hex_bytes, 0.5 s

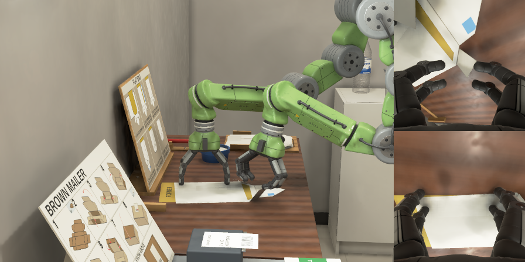R 22 601 1864, 0 100 0, 100 0 4, 120, tips 19 -68 146, 18 68 146, -18 65 147, -18 -69 147. L 165 570 1710, -23 97 -1, 81 18 -56, 43, tips 18 29 129, 18 -30 130, -18 -30 131, -18 30 130. Base. Camera 617, 0 24 97, 100 0 0

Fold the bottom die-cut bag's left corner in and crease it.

8027FC8038008008000C88008008008008008008008177FF80080080084463583C7A6822928A9180082480B800800800800800800800800800800800800
